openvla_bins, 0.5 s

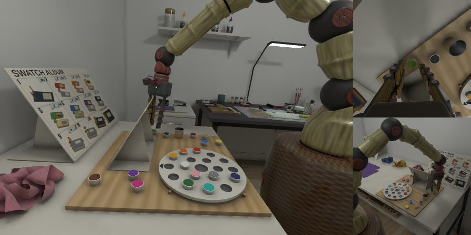R -97 21 726, -17 97 14, 83 22 -52, 37. Base. Camera 299, 8 -96 -28

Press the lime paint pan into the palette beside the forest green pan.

127 139 131 128 128 128 71 128 128 128
